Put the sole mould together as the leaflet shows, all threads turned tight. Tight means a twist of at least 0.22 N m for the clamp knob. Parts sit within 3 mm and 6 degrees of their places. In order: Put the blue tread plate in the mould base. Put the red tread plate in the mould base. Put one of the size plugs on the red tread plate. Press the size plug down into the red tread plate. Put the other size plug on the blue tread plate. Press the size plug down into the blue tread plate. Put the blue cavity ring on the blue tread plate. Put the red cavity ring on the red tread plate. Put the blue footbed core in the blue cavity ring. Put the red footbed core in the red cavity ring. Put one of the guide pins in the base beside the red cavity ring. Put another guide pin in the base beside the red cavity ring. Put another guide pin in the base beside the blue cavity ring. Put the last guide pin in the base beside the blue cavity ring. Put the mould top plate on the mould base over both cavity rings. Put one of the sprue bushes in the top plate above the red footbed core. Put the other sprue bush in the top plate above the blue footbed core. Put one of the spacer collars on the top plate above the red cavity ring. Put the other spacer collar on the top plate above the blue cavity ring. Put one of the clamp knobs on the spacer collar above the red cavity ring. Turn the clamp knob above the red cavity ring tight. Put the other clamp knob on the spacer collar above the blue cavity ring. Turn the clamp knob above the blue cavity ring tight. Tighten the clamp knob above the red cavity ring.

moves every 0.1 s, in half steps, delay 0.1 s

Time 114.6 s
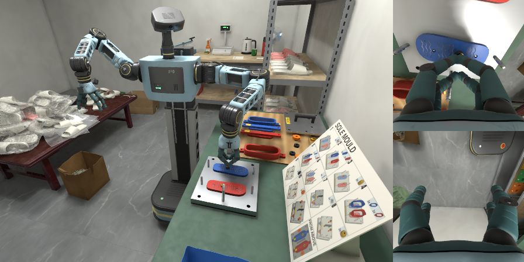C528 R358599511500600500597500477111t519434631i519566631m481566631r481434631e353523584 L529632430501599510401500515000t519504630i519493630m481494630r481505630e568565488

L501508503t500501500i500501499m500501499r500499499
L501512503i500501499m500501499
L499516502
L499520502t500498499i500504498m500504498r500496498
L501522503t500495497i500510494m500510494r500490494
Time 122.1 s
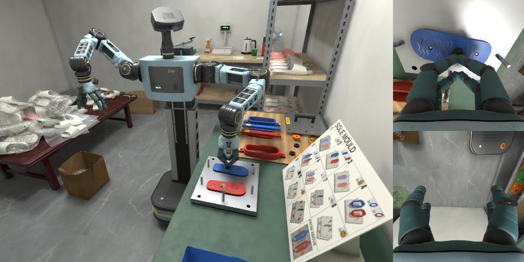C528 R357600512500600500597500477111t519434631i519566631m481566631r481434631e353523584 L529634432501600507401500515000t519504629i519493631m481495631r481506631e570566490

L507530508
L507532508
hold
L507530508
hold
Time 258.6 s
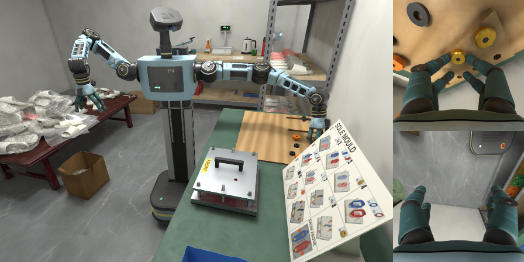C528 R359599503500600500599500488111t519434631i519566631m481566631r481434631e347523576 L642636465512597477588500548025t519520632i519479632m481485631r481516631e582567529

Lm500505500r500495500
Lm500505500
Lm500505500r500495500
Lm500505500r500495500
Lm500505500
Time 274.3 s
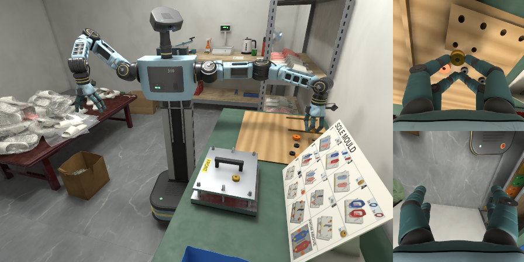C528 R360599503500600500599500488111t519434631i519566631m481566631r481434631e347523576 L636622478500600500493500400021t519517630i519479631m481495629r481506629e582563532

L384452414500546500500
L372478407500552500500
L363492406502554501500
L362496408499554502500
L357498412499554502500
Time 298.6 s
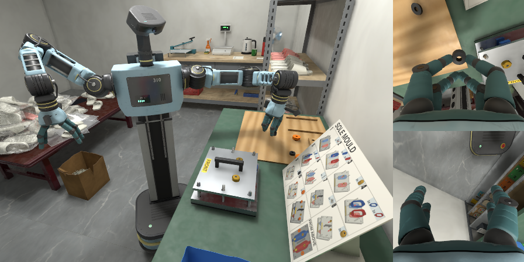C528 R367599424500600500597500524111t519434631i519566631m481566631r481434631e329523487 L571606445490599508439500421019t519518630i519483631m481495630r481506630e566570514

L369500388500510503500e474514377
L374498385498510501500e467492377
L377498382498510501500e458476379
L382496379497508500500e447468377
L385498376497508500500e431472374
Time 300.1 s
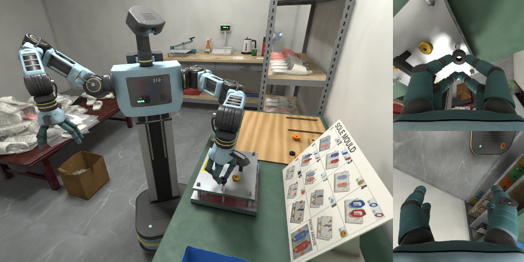C528 R366600424500600500597500524111t519434631i519566631m481566631r481434631e329523488 L514615387491599510428500431019t519518630i519483631m481495630r481506630e532569457

hold
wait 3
L504500505
L505500506
hold
hold
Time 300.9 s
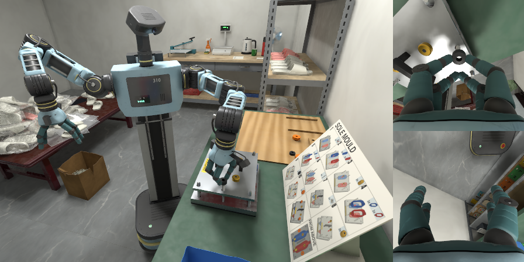C528 R366600424500600500597500524111t519434631i519566631m481566631r481434631e329523487 L515616387491599510428500431019t519518630i519483631m481495630r481506630e533570457

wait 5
L500502503
L500504503
L501508504502500499500
L501510504
L501510504504500499500
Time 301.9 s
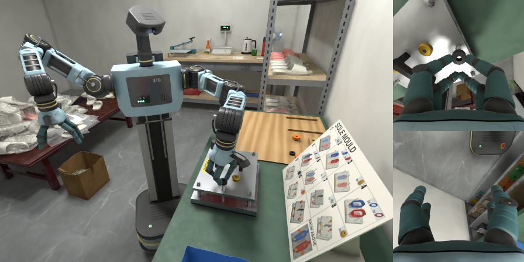C528 R366600424500600500597500524111t519434631i519566631m481566631r481434631e329523487 L515617387491599510428500431019t519518630i519483631m481495630r481506630e533570457

L501512504
L500512503
L501512502
L501512502
L502514503
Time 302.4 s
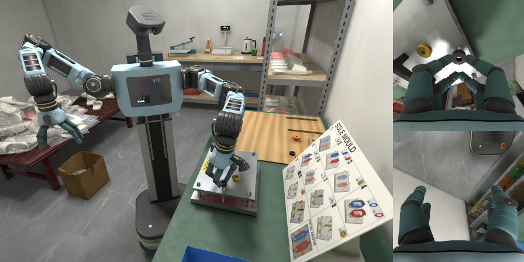C528 R366600424500600500597500524111t519434631i519566631m481566631r481434631e329523487 L515619388491599512428502431019t519518630i519483631m481495630r481506630e532571457

L500514503
L501514504
L500512503
L501514504
L500514503
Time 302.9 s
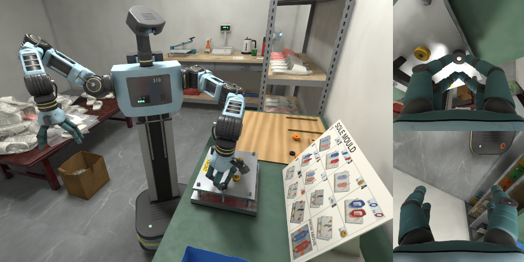C528 R366600424500600500597500524111t519434631i519566631m481566631r481434631e329523487 L515622388491599512428502431019t519518630i519483631m481495630r481506630e532572457

L500514503
L500512503
L500512503
hold
L501506504
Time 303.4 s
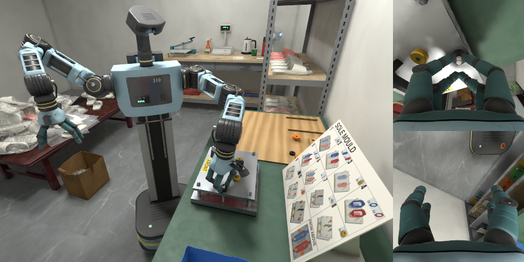C528 R366600424500600500597500524111t519434631i519566631m481566631r481434631e329523487 L515625388491599512428502431019t519518630i519483631m481495630r481506630e532573457

hold
L501504504500500500500
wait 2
Lt500493498i500512496m500511495r500489495
L501502504t500498500i500504499m500504499r500496499
L501500504t500501500i500499500m500499500r500501500
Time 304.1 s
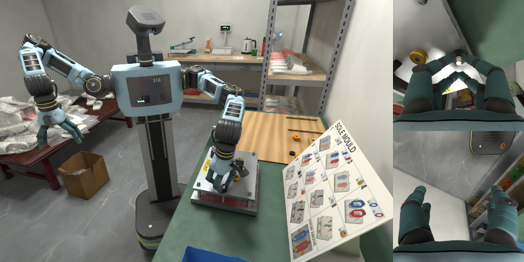C528 R366600424500600500597500524111t519434631i519566631m481566631r481434631e329523487 L515625388491599511428501431019t519518630i519483631m481495630r481506630e532573457

L501496504t500503500i500497500m500497500r500503500
L501474504t500505500i500495500m500495500r500505500
L503448508t500510500i500491500m500483500r500515500
L521414527500498500500t500507500i500493500r500515500
L543400553500496500500t500501500i500497500m500487500r500512500
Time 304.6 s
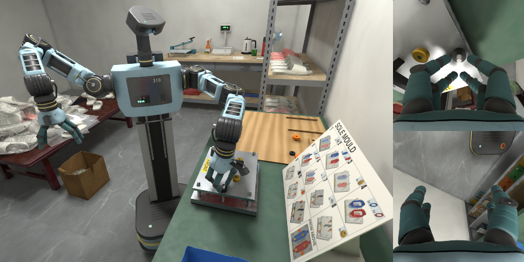C528 R366600424500600500597500524111t519434631i519566631m481566631r481434631e329523487 L515622388491599512428502431030t519524631i519478631m481489631r481512631e533572457

L574416584500492500500
L599446610500490500500i500501500m500497500
L616476625500490500500
L621492632501490502500
L625498631501490502500
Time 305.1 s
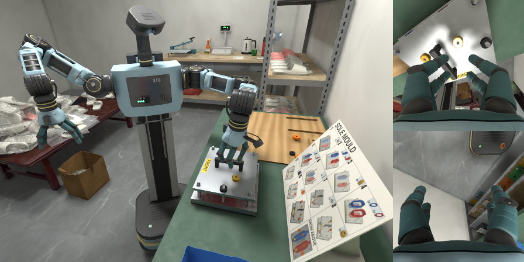C528 R366600424500600500597500524111t519434631i519566631m481566631r481434631e329523487 L529608403491599510431501428034t519525630i519475631m481476631r481524631e549568471

L627498630501488502500
L632498626501488502500
L634500622503488500500
L638500618503488500500
L641500612502488499500
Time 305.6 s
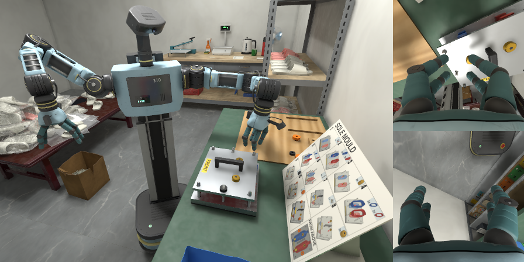C528 R366599424500600500597500524111t519434631i519566631m481566631r481434631e329523487 L554608427489599509437500423034t519525630i519475631m481476631r481524631e563569497

L646500605500488500500
L648504598500488500500
L649516593500490500500
L647534587502490499500
L632568578502490499500
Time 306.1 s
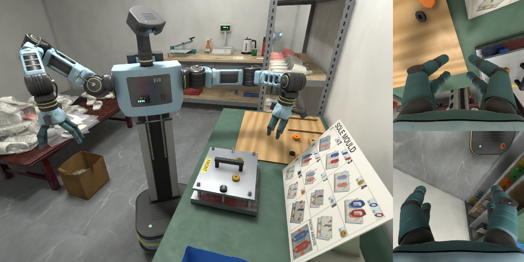C528 R367599424500600500597500524111t519434631i519566631m481566631r481434631e329523487 L582609447488599508443499418034t519525630i519475631m481476631r481524631e566567515

L614598567500492497500
L583616550500494497500
L554620534
L527600519
L512574509
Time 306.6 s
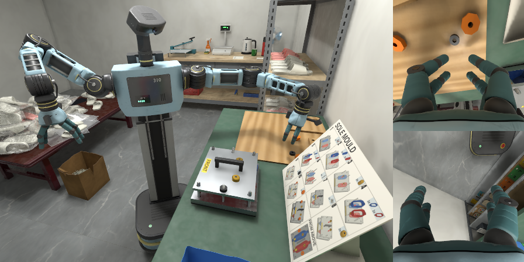C528 R367599424500600500597500524111t519434631i519566631m481566631r481434631e329523487 L603626459487599508448499415034t519525630i519475631m481476631r481524631e566569517

L504542505
L500520503
hold
hold
hold
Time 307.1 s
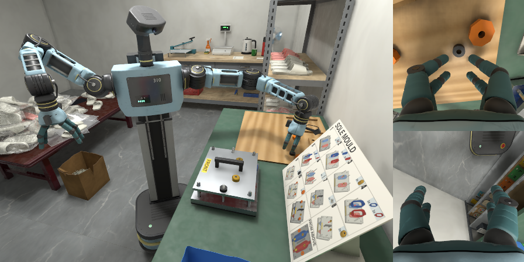C528 R367599424500600500597500524111t519434631i519566631m481566631r481434631e329523487 L605636460488599508448500415034t519525630i519475631m481476631r481524631e566571517

hold
hold
L497498500
hold
L496498498
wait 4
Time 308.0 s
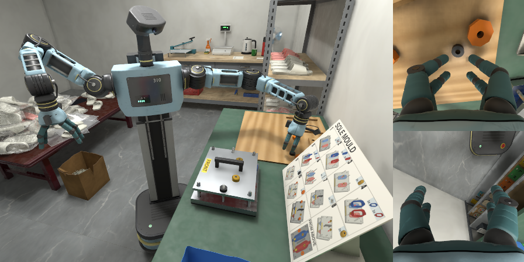C528 R367599424500600500597500524111t519434631i519566631m481566631r481434631e329523487 L605636460488599507448500415034t519525630i519475631m481476631r481524631e566571516

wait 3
L498500504500508500500
L499502506500516500500
L500504507500528500500
L502508506500536500500
L502514506500536500500
L502522506500530500500
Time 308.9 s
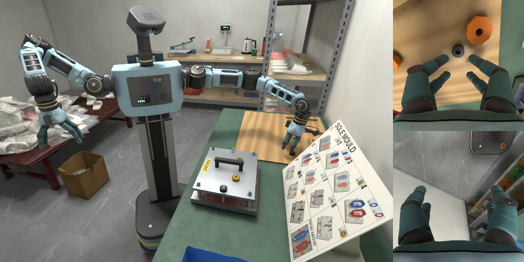C528 R367599424500600500597500524111t519434631i519566631m481566631r481434631e329523487 L605637461489599509438500422034t519525630i519475631m481476631r481524631e566571516

L501528504499520498500
L500528503
L498520501
hold
hold
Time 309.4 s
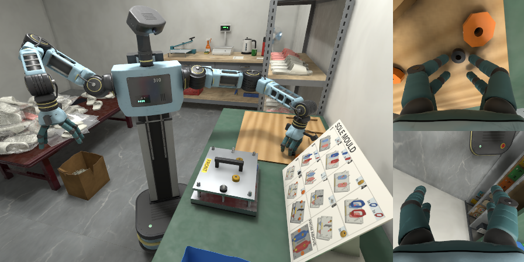C528 R367599424500600500597500524111t519434631i519566631m481566631r481434631e329523487 L606642461491599510428500431034t519525630i519475631m481476631r481524631e566572516

hold
Lt500496501i500504500m500505500r500495500
hold
Lt500496500i500504500m500505500
Lt500495500i500504500m500505500r500496500
Lt499494500i500504500m500505500r500496500
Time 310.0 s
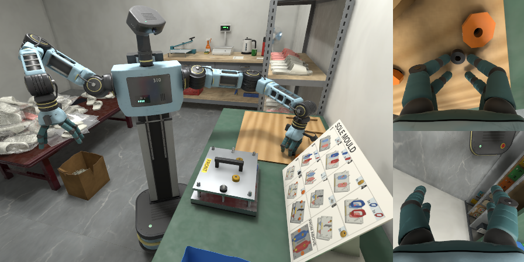C528 R367599424500600500597500524111t519434631i519566631m481566631r481434631e329523487 L606642461491599510427500431027t519522631i519478631m481480631r481520631e566572516

L500500503i500504500m500505500r500496500
Lt500497500i500501500m500505500r500496500
Lt500500499i500499500m500505500r500496500
Lm500505500r500496500
Lm500505500r500496500
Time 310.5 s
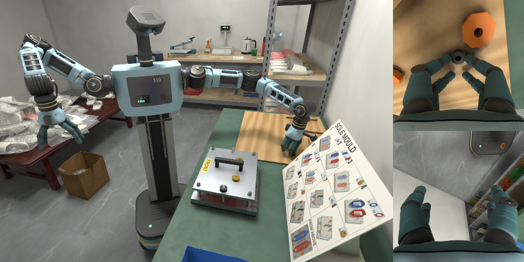C528 R366599424500600500597500524111t519434631i519566631m481566631r481434631e329523487 L606642461491599510428500431022t519518631i519480631m481487631r481515631e566572516

Lm500505500r500496500
Lt500501500m500505500r500496500
L498500501m500505500r500496500
Lt500497499i500505498m500505497r500496498
Lt500492498i500512497m500510495r500491496
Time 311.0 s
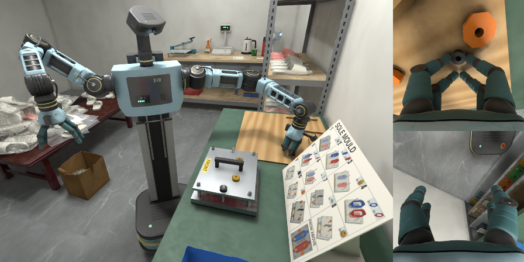C528 R367599424500600500597500524111t519434631i519566631m481566631r481434631e329523487 L606642461491599510428500431023t519519631i519480631m481494631r481509631e566572516

Lt500488496i500517494m500514492r500486493
L498496501
L498476501
L494450499
L485412494
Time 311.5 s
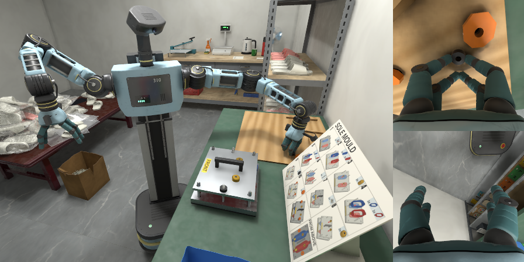C528 R367599424500600500597500524111t519434631i519566631m481566631r481434631e329523487 L606642461491599510428500431019t519517630i519482630m481496630r481507630e566572516

L470386487
L444378472500502500500
L416388459501504502500
L388420445501506502500
L367452438501508502500e501494489
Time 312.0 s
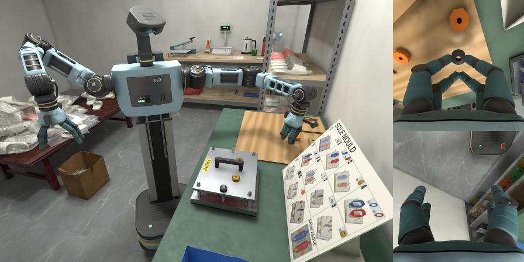C528 R367599424500600500597500524111t519434631i519566631m481566631r481434631e329523487 L599622457491599510427500432019t519517630i519482630m481496630r481507630e566568519

L352478442501508502500e503496485
L343492449501508502500
L338498463500508503500
L334500473500508503500
L334500483500508503500
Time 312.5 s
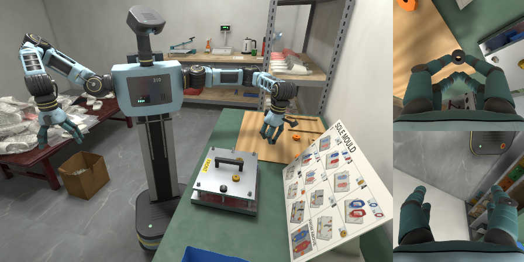C528 R367599424500600500597500524111t519434631i519566631m481566631r481434631e329523487 L571616446492599511424501436019t519517630i519482630m481496630r481507630e566568516

L336500489500508503500
L350500494500508503500
L369500500
L400500501501504502500
L430500503
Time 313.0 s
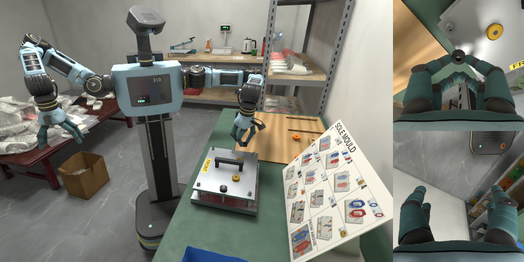C528 R366599424500600500597500524111t519434631i519566631m481566631r481434631e329523487 L543616443493599511420501440019t519517630i519482630m481496630r481507630e566569511

L460500503501502502500
L480500503
hold
hold
hold
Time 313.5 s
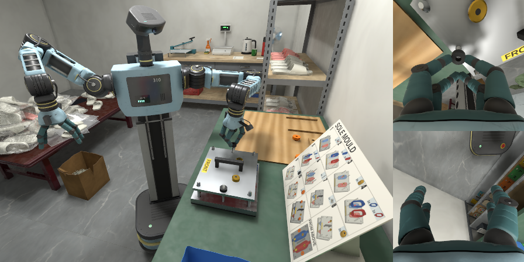C528 R366599424500600500597500524111t519434631i519566631m481566631r481434631e329523487 L532617444492599512419501441019t519517630i519482630m481496630r481507630e565570508

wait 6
L500500503
hold
hold
hold
L500502503501500502500
L500504503503500500500
L500506503504500502500
L498508501
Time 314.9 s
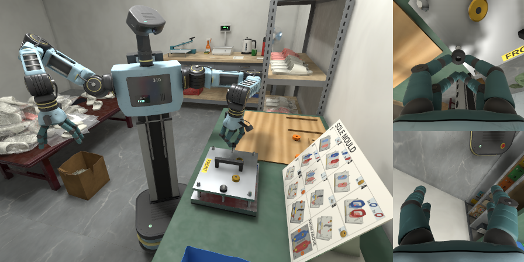C528 R366599424500600500597500524111t519434631i519566631m481566631r481434631e329523487 L532617444492599512419500441019t519517630i519482630m481496630r481507630e565570508

L498510501503500500500
L498512501
L500512503
L500512503
L500514503
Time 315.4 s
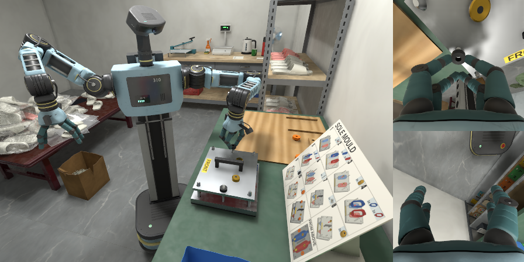C528 R366599424500600500597500524111t519434631i519566631m481566631r481434631e329523487 L532619444491599514419501441019t519517630i519482630m481496630r481507630e565571507

L498514501
L498514501
L498514501
L498514501
L498514501
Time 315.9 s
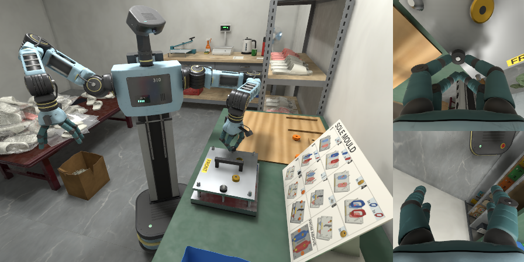C528 R367599424500600500597500524111t519434631i519566631m481566631r481434631e329523487 L532622444491599514419501441019t519517630i519482630m481496630r481507630e565572507

L498514501e501496502
L500514503
L500512503
L500510503
hold
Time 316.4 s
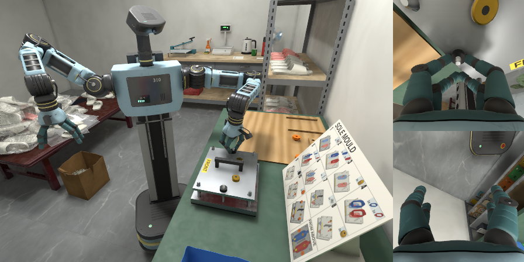C528 R366599424500600500597500524111t519434631i519566631m481566631r481434631e329523487 L532625444491599514419501441019t519517630i519482630m481496630r481507630e565571507

hold
Lt500492498i500516494
L501500502500500500500
hold
hold
hold
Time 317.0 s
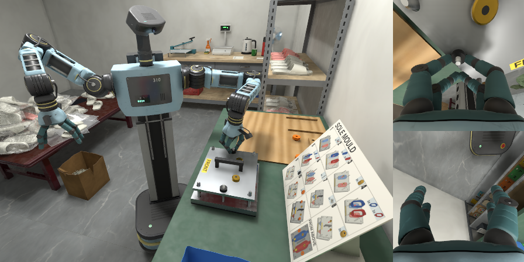C528 R366600424500600500597500524111t519434631i519566631m481566631r481434631e329523487 L532625444492599513419501441019t519517630i519482630m481496630r481507630e565571507

hold
hold
L498498501t500493498i500512496m500509495r500490495
Lt500498500i500504499m500503499r500497499
L498496501t500501500i500499500m500499500r500501500
L500492503t500503500i500497500m500497500r500503500
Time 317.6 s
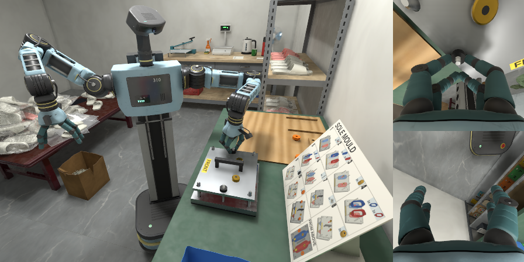C528 R366599424500600500597500524111t519434631i519566631m481566631r481434631e329523487 L532625444492599514419501441020t519518631i519481631m481495630r481508630e565571507

L500474503t500505500i500495500m500495500r500505500
L506452508500496500500t500510500i500490500m500482501r500514501
L535444529500476497500t500507500i500493500r500514501
L571448557501454492500t500502500i500499500
L605464581501434489500i500502500m500493500r500506500
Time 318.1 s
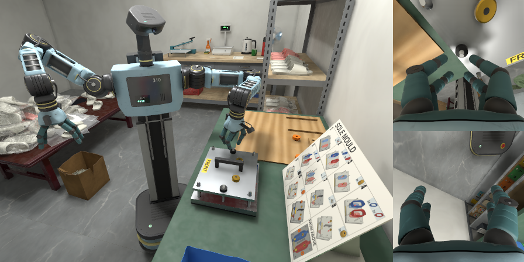C528 R366600424500600500597500524111t519434631i519566631m481566631r481434631e329523487 L534618445491599513423502436038t519527631i519473631m481480631r481521631e565570509

L624480594502422486500r500503500
L635492598500414487500m500498500
L640498597502410486500
L643500595500410487500
L646498592500410487500e470476586
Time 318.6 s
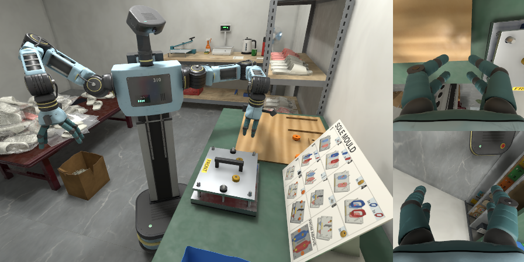C528 R367599424500600500597500524111t519434631i519566631m481566631r481434631e329523487 L559615463493599509468507406034t519525631i519475631m481475631r481525631e564563532

L650500587500410487500e474484565
L653500582499410488500e481494545
L656500572499410488500
L660500564499410488500
L662504557497410490500
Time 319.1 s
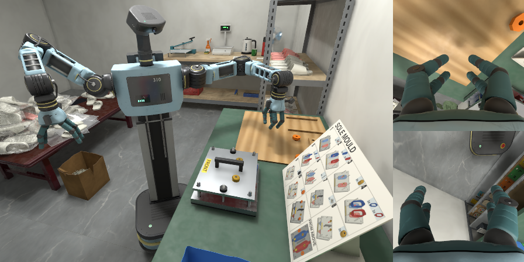C528 R367599424500600500597500524111t519434631i519566631m481566631r481434631e329523487 L589615479495600505529506404034t519525631i519475631m481475631r481525631e559560545

L662512550497410490500
L654534546497414492500
L639562540497424492500
L605586533498442494500
L573598523500460493500
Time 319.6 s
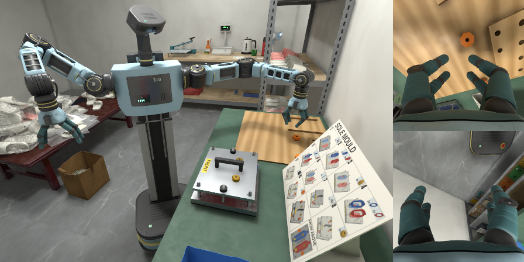C528 R367599424500600500597500524111t519434631i519566631m481566631r481434631e329523487 L619621488497600501577503436034t519525631i519475631m481475631r481525631e562561538

L540586512501478494500
L518566507
L505540504
hold
hold
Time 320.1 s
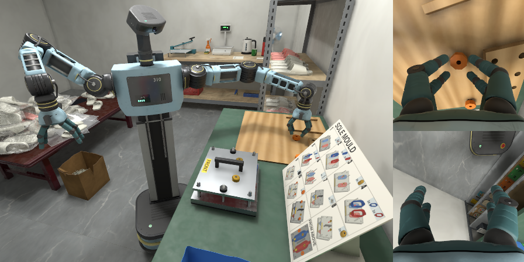C528 R367599424500600500597500524111t519434631i519566631m481566631r481434631e329523487 L627635490499600501585501447034t519525631i519475631m481475631r481525631e564565531

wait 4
L497498500
hold
hold
L496496501
hold
hold
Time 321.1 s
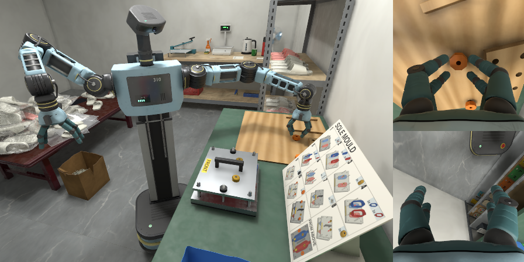C528 R367599424500600500597500524111t519434631i519566631m481566631r481434631e329523487 L627635490499600501585501447034t519525631i519475631m481475631r481525631e564565531

L498498501
hold
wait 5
L498512501
L497526502
L497534502499502498500
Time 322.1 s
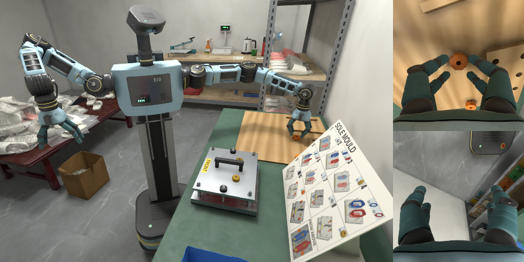C528 R367599424500600500597500524111t519434631i519566631m481566631r481434631e329523487 L627636490499600501585501447034t519525631i519475631m481475631r481525631e564565531

L497532502
L498522501
hold
hold
hold
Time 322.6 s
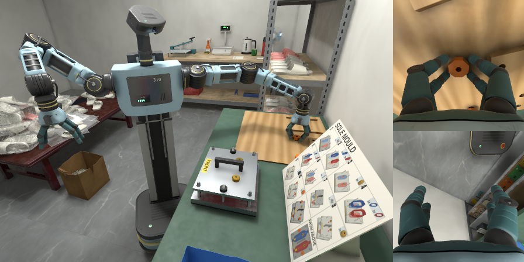C528 R367599424500600500597500524111t519434631i519566631m481566631r481434631e329523487 L627642490500600500584500446034t519525631i519475631m481475631r481525631e565566530

hold
Lt500496500i500504500m500505500r500495500
hold
Lt500496500i500504500m500505500r500495500
Lt500496500i500504500m500505500r500495500
Lt500496500i500504500m500505500r500495500
Lt500496500i500504500m500505500r500495500
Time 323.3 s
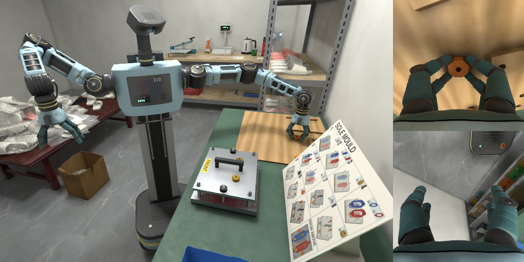C528 R367599424500600500597500524111t519434631i519566631m481566631r481434631e329523487 L627642490500600500584500446024t519520631i519480631m481481631r481519631e565566530

Lt500496500i500504500m500505500r500495500
Lt500501500i500502500m500500499r500499500
Lt500494497i500511496m500512495r500488495
Lt500486494i500523490m500524489r500477489
Lt500479491i500530484m500532483r500469483
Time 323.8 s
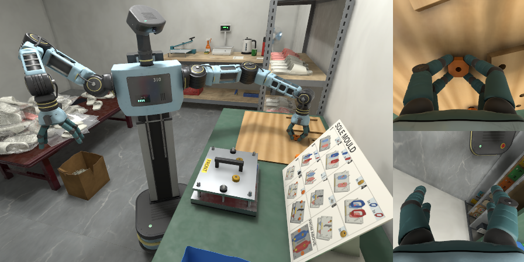C528 R367599424500600500597500524111t519434631i519566631m481566631r481434631e329523487 L627642490500600500584500446017t519517630i519483631m481484631r481515631e565566530

Lt500481492m500529484
L497484502
L497462502t499483492
L493428498500498500500
L487392490500496500500
